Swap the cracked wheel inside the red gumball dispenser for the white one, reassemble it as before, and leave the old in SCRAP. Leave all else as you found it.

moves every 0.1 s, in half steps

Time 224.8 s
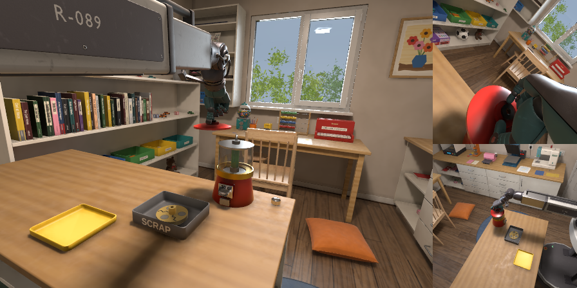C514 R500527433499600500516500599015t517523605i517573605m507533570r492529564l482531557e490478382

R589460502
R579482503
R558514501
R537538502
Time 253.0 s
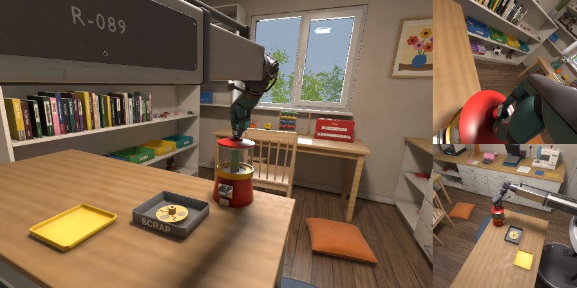C514 R519534434499600499467501595009t514527622i515569623m506534581r492530573l483531564e517484386

R498500498502614500500m500499496r500499496l501499496
R498500500502614500500t503513496i502483497m500499496r500499496l501500496
R496498501502614498500m500499496r500499496
R497498503500614498500m500499496r500499496l500500498
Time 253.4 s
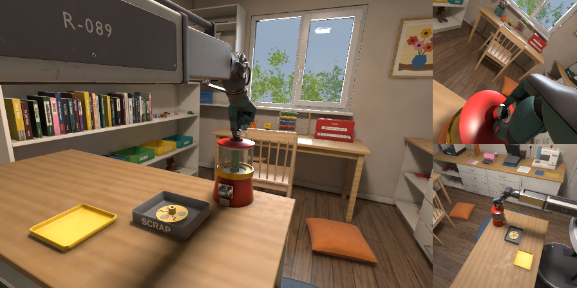C514 R519534434498600500555501583008t514528621i515569623m507532576r492529568l484531559e497484385

R498500502500616498500
R498498502500614498500t504513496m500500497r500500497l500501499
R497498503500614498500
R497500503500616500500
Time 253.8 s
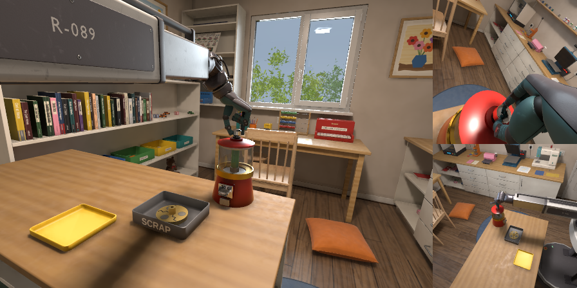C514 R519534434499600501599501516008t514527621i515568623m507532572r492528565l483531557e485484401

R499498504500616500500t504514496m500500498r500501498
R497498505498616500500
R499500504498612500500t503513496i502486497
R499498504498580500500t502506499i501493499r500500499
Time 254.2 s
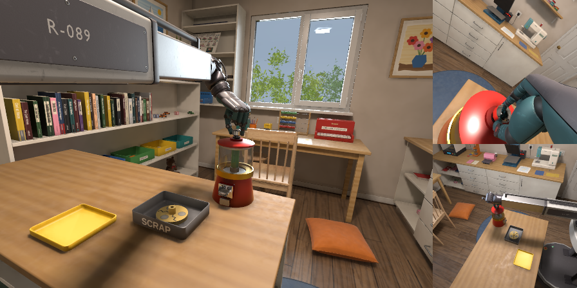C514 R519534434500600501584501446008t515527621i515568623m507532571r492529564l483531557e488484423

R499498504498530500500t500499500i500499500m500500501r500499501
R498500502498472500500i500499500
R498500500498422500500t500498500i500499500
R498500498500392500500t500498500i500499500
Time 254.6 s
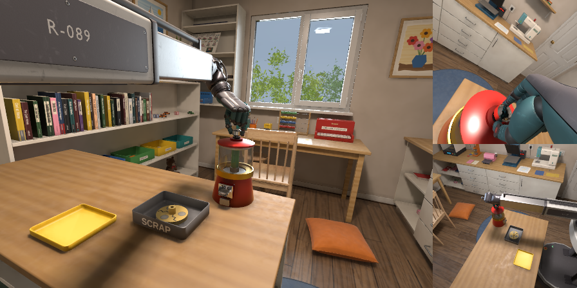C514 R518534434500600500585500447010t515527621i514572623m507532571r492528566l483531557e486484422

R498498498500384500500t500497500i501500500
R500498498500384498500t500494500i501504500m500500503r500501501l500500502
R500500500502384498500m500501507r499501505l499500507
R502500498502384500500i500503499m500501506r499501506l499500505
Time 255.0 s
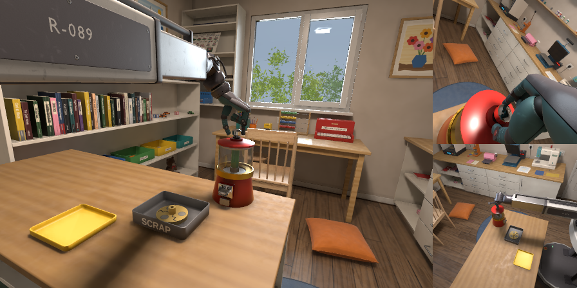C514 R518534434500600499599500516015t514523621i515574623m507532573r492528567l483531558e485484399

R503500497502386500500i500501500m500503510r499500505l499500508
R503498497502384500500i500499500r500500504l500501505
R504498499502386500500m499502507r500501503
R504498499502384502500r500501503l500501502
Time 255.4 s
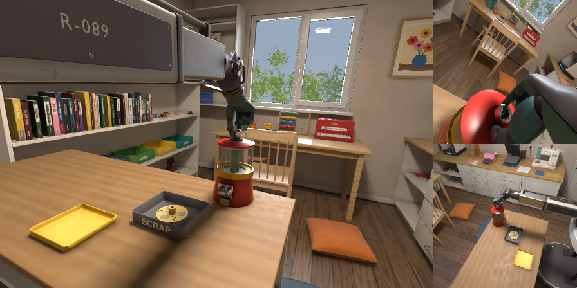C514 R518534433500600499546501589020t514520621i515575623m507535584r492529574l482532566e499484385

R506500501502384502500m500501502l500501502
R506498501502386502500m500501501r500501502l500501502
R504498501500384502500i500496500m500501501r500501502l500500504
R504498501500386502500t501503500i500490499
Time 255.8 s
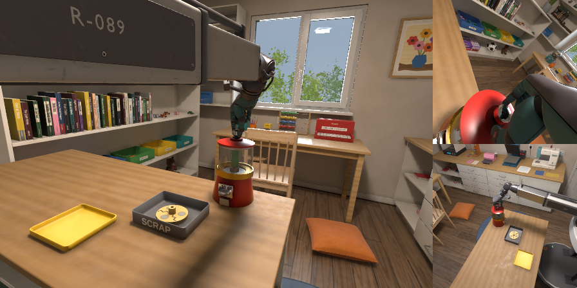C514 R519534433500600499465501594020t514520621i515574623m506536586r492531577l482533569e519484387

R505500503500386502500t501507500i500491499
R505500503500418502500i500497500
R502498502498464502500t501502499i501493499m500500499r500500499l501500499
Rt501505498i502487498m500498496r500499496l501499497
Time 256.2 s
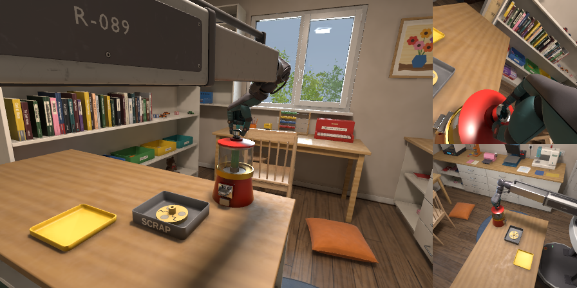C514 R519534434500600500421500561012t515526622i515570623m506536587r492531578l482532571e530484399

Rt501510497i503482497l502499496
Rm500498496r500499496l502499496
Rt500512497i502482496m500498496r500499496l502500496
R503500495502504500500t501512497m500498496r500499496l501499496
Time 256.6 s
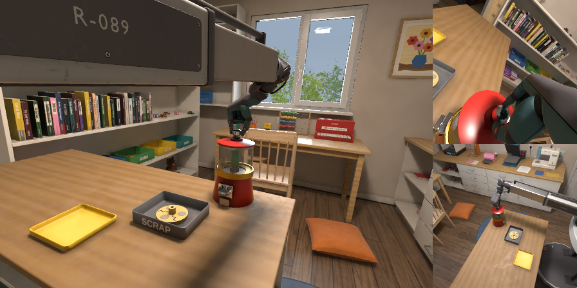C514 R519534434500600499420500560010t515526621i515567623m506534582r492530574l483531565e530484399

R503500495502538500500m501499496r500499496l501499496
R501500496500580500500m501499496r500499496l501499496
R499498496500606500500m500499496r500499496
R499498496500614500500t503511497m500499496r500499496l500500498
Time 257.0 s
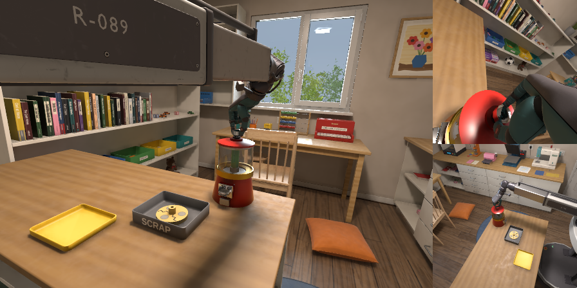C514 R519534434500600499457501590009t513526621i515568623m507533577r492528569l484530560e521484389

R499500496502614500500t504511497m500499496r500499496l500501498
R500500498502614500500
R498498498502614500500m500500497r500500497l500501499
R498498498502616498500
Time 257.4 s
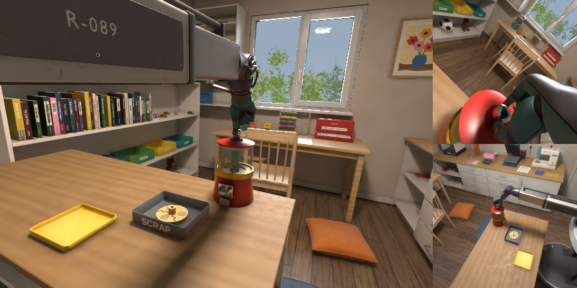C514 R519534434499600499536501593008t514527621i515569623m507532573r492528566l483531558e502484384

R496498501502616498500
R496498501500614498500m500500498r500501498l501500500
R497498503500614498500
R497498503500616498500
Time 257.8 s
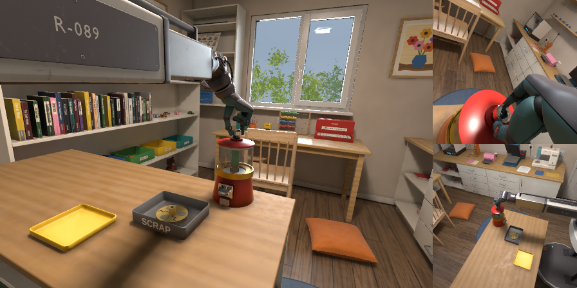C514 R519534434499600500593501536008t515527621i515569623m507532571r492528565l483531557e487484396

R498498502500616500500
R499498504500614500500
R499498504500616500500
R499498504498614500500t503509498i503483497r499500498
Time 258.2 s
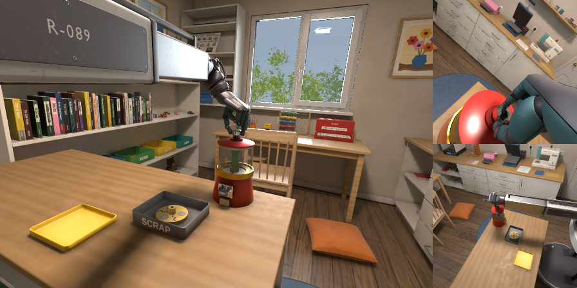C514 R519534434500600501590501456008t515527621i515569623m507532570r493528565l483531557e486484418

R499498504498580500500t501504499i501493499r500500499
R499498504498530500500t500499500i499500500r501500500
R498500502498472500500i499501500r501500500
R498500502498422500500t500499500r499500500
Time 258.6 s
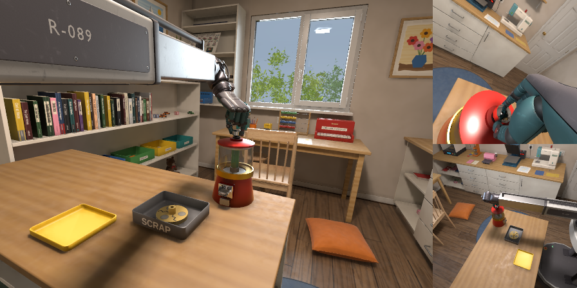C514 R519534434500600500575500434010t515526621i515571623m507532570r493528565l484531557e489484425

R498498500500394500500t500499500i501500500r499500500
R498498498502386498500t500497500i500501500
R500500498502384498500t500496500i500503500
R500500498500386500500t500497500
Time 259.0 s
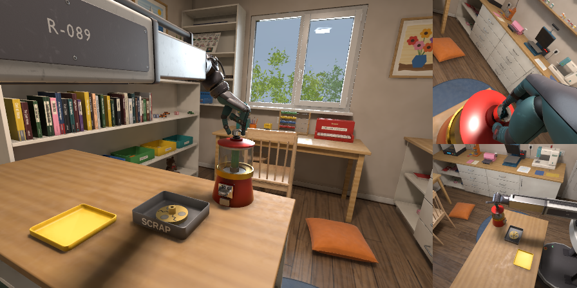C514 R518534434500600499600500508014t515524621i515573623m507532570r492528565l484531557e484484404

R500498500502386500500i500502499
R502498500502384500500m500500503r500500503l500500502
R503498497502386500500t500499501m500501507r499501506l499500505
R506498499502386500500t500498501m500500509r499501506l499501510
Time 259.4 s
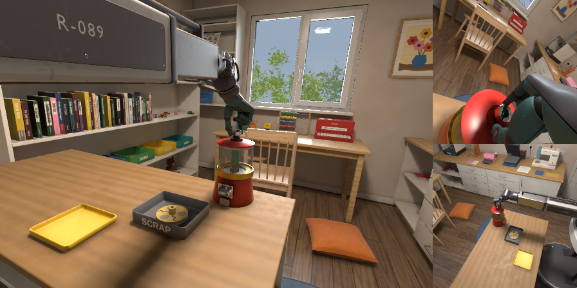C514 R518534434500600498570501571016t515522621i515575623m507532572r492528567l483531558e494484387

R506498499502386502500m499503510r499500505l499500506
R506498501502384502500r500501503
R504498501502386502500m499502504r500501503l500501502
R504500501502384502500t500501500i500496500m500502505r500502505l500502506
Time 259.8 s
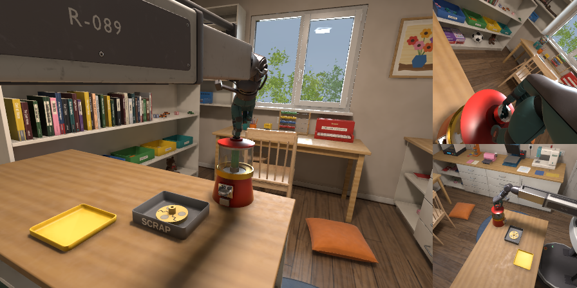C514 R519534433501600499495501600019t514520622i515575623m506535583r492529574l482531565e514484385

R505500503500386502500t501504500i501490499
R505498503500386502500t501505500
R505498503500418502500i500497500
Rt500504500i501500500
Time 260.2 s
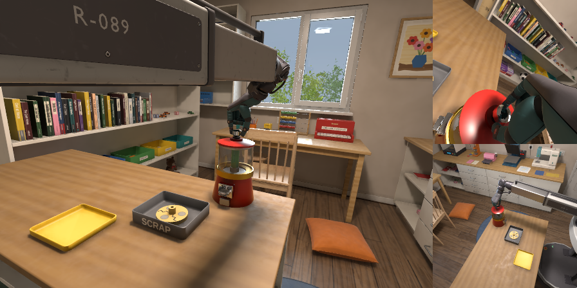C514 R519534434501600500422500563013t515525622i515570623m506536587r492531579l482533570e529484398

Rt500504500i501500500
R500500498498502502500t500504500i500499500
R500500500t500503499i500492499r500500499
R500500500500504500500t501508498i501486498m500499497r500499497l501499498
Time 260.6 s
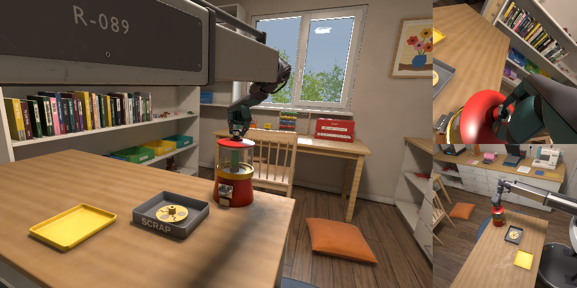C514 R519534433500600500421500561011t515527622i515571623m506536587r492531579l482533570e530484398

R500500500500536500500t502513496i503481497m500498496r500499496l501499496
R500500500500578500500t502514495m500498496r500499496l502499496
R500500498500606500500m500498496r500499496l502499496
R500500498502614500500t503515495m500498496r500499496l502500496
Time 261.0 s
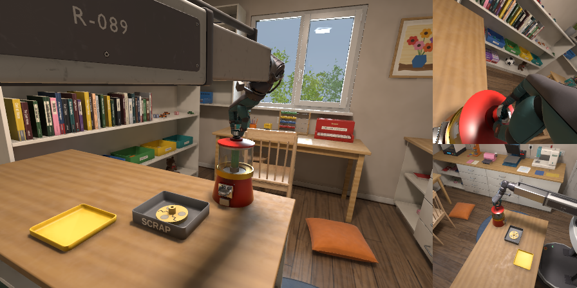C514 R519534434500600499456501590009t514527621i516568623m507534582r492530575l483531566e522484389

R500500498502616500500m500499496r500499496l501499496
R500498498502614500500i501484497m500499496r500499496l501499496
R498498498502614500500t504515496m500499496r500499496l500499496
R498498498502614498500m500499496r500499496
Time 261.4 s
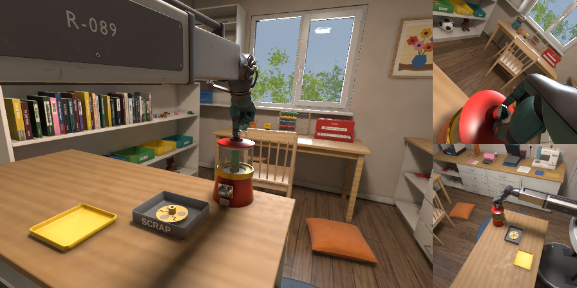C514 R519535434499600499536501593008t514527621i516568623m507533577r492529570l484530560e502484384

R498498498502616498500m500499496r500499496
R498498500500616498500m500499496r500499496l500501498
R498498500500616498500
R498498502500616498500m500500497r500500497
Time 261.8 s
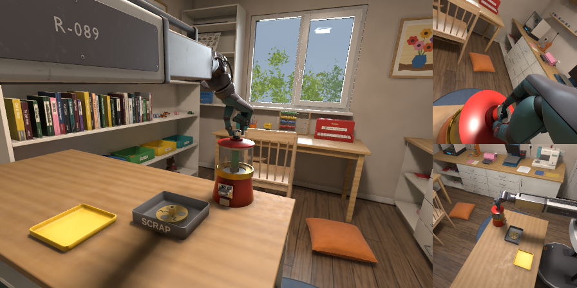C514 R519535434499600500594501535008t515527622i515568623m507531573r492528566l483531557e487484396

R498498502500614500500
R498498502500614500500
R498500502498614500500m500501498r500501498
R499498504498612500500t503513496i501485497
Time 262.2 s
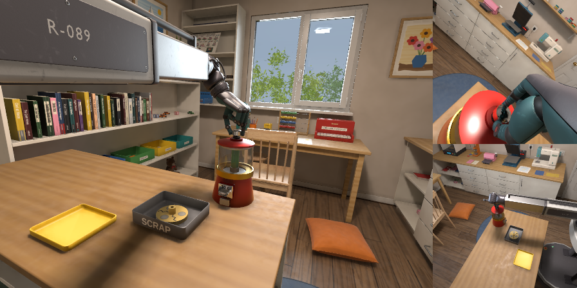C514 R519535434500600501594501465008t515527622i515568623m507532571r492528565l483531557e486484418

R499498504498578500500t501506498i500493499m500500499r500500499
Rt500499500i501500500m500499501r500499501
R497498503498472500500
R496498501498422500500t500499500i501500500
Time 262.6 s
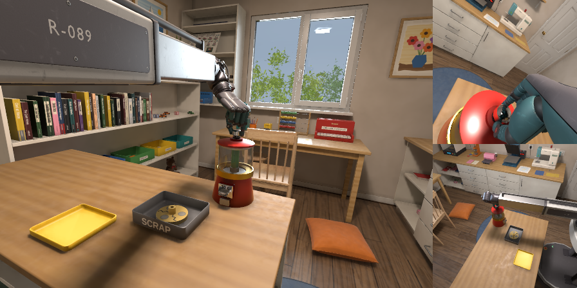C514 R519534434500600500575500434010t515526622i515571623m507532571r492528566l483531557e489484425

R498500498500394500500t500499500i500499500
R500500498500384500500t500497500i499500500
R500500500500384498500t500494500i500504500m500501503r500501501l500500502
R500498500502386498500i500505499m500502506r500500503
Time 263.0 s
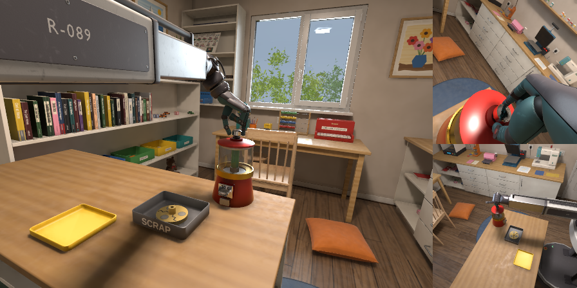C514 R518535434499600499600501506014t515523622i515573623m507532571r492527566l483531557e484484405

R500498498502384500500m500501506r499502507l499500508
R502500498502386500500i500501499m500503510l499500506
R503500497502386500500r499503507l499501509
R505498497502384500500i500499500r500502505
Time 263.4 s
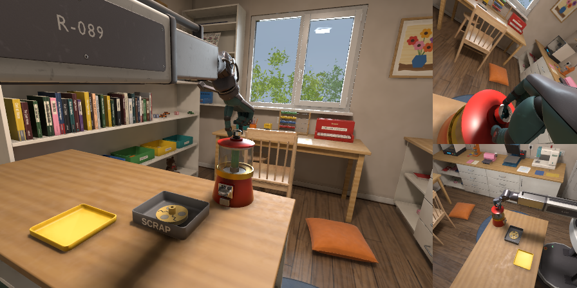C514 R518535433500600499563501578020t515520622i515576623m507535582r491530574l482531565e494484387

R506498499502384500500m499501503r500501503l500501506
R506498501502386502500m499501503r500501502l500501502
R504498501502386502500l500501502
R505498503500384502500i500495500m500501502
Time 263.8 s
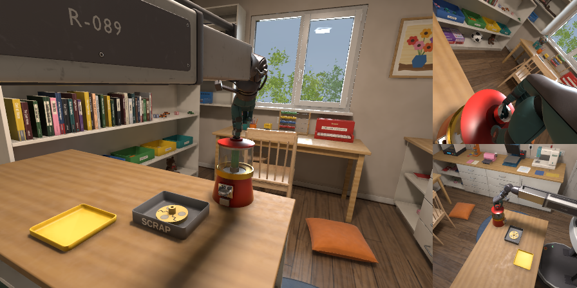C514 R518534433501600499485501599021t515520622i515576623m506536586r491531578l482532570e514484385

R505500503500384502500t501504500i500491499
R505500503500384502500t500507500i500491499
R504498501500418502500i500497500
R502498502498462502500t500502499i501493499m500499499r500499499l501500500
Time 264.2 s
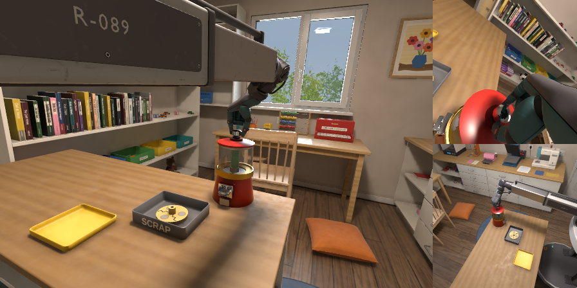C514 R519534434501600500422500562013t515525622i515570623m506537587r491532578l482532570e529484398

Rt501505498i502488498m500498496r500499496l501499497
Rt501510497i502482497l502499496
Rm500498496r500499496
R503498497500504500500t501511497i502483497m500498496r500499496l502499496
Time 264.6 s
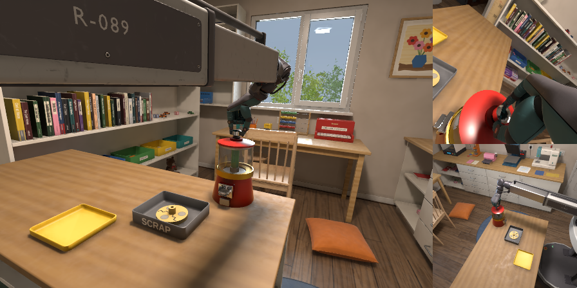C514 R519534434500600500419500559010t515526621i515568623m506535583r492531575l483531566e530484399

R503500497500510500500t502512497m500498496r500499496l501499496
R503500497500540500500m501499496r500499496l501499496
R501500496500580500500m501499496r500499496l501499496
R501500496500606500500m500499496r500499496l501500497
